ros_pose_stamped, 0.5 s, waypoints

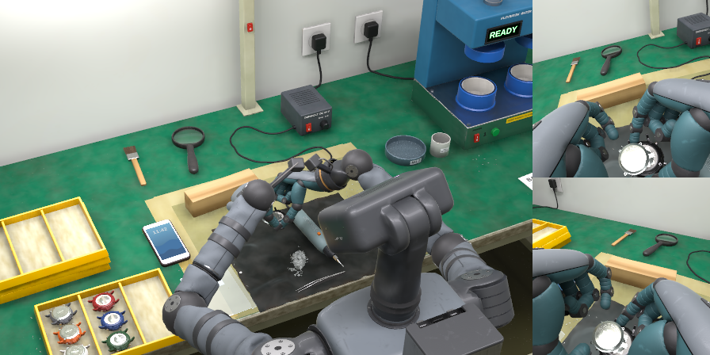R 562 -35 96, -8 57 -82, 99 17 2, 28, tips 18 13 125, 15 68 125, 7 45 65, -10 42 58, -22 41 53. L 555 -12 103, 8 -39 -92, -98 -19 0, 30, tips 17 -15 107, 17 -76 108, 6 -44 68, -10 -42 60, -22 -40 55. Camera -719 567 1337, 71 -32 -63, -42 -91 0
right_pose: {position: {x: 0.5618, y: -0.0348, z: 0.0960}, orientation: {x: -0.611, y: -0.731, z: -0.205, w: 0.225}}
right_gripper: {position: 0.0279}
right_thumb: {thumb_x: 0.0178, thumb_y: 0.0135, thumb_z: 0.1245}
right_index: {index_x: 0.0149, index_y: 0.0682, index_z: 0.1250}
right_middle: {middle_x: 0.0065, middle_y: 0.0446, middle_z: 0.0649}
right_ring: {ring_x: -0.0099, ring_y: 0.0421, ring_z: 0.0578}
right_little: {little_x: -0.0217, little_y: 0.0410, little_z: 0.0529}
left_pose: {position: {x: 0.5554, y: -0.0116, z: 0.1031}, orientation: {x: 0.754, y: -0.625, z: 0.157, w: 0.128}}
left_gripper: {position: 0.0296}
left_thumb: {thumb_x: 0.0166, thumb_y: -0.0152, thumb_z: 0.1072}
left_index: {index_x: 0.0170, index_y: -0.0757, index_z: 0.1082}
left_middle: {middle_x: 0.0062, middle_y: -0.0439, middle_z: 0.0685}
left_ring: {ring_x: -0.0098, ring_y: -0.0415, ring_z: 0.0605}
left_little: {little_x: -0.0218, little_y: -0.0404, little_z: 0.0548}

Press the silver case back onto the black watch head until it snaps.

right_pose: {position: {x: 0.5618, y: -0.0342, z: 0.0960}, orientation: {x: -0.611, y: -0.731, z: -0.204, w: 0.224}}
right_gripper: {position: 0.0127}
right_thumb: {thumb_x: 0.0172, thumb_y: 0.0201, thumb_z: 0.1237}
right_index: {index_x: 0.0149, index_y: 0.0620, index_z: 0.1240}
right_middle: {middle_x: 0.0065, middle_y: 0.0446, middle_z: 0.0645}
right_ring: {ring_x: -0.0100, ring_y: 0.0421, ring_z: 0.0574}
right_little: {little_x: -0.0214, little_y: 0.0410, little_z: 0.0531}
left_pose: {position: {x: 0.5487, y: 0.0282, z: 0.1150}, orientation: {x: 0.754, y: -0.625, z: 0.157, w: 0.128}}
left_gripper: {position: 0.0261}
left_thumb: {thumb_x: 0.0166, thumb_y: -0.0187, thumb_z: 0.1066}
left_index: {index_x: 0.0163, index_y: -0.0753, index_z: 0.1077}
left_middle: {middle_x: 0.0063, middle_y: -0.0439, middle_z: 0.0731}
left_ring: {ring_x: -0.0098, ring_y: -0.0415, ring_z: 0.0644}
left_little: {little_x: -0.0219, little_y: -0.0404, little_z: 0.0578}
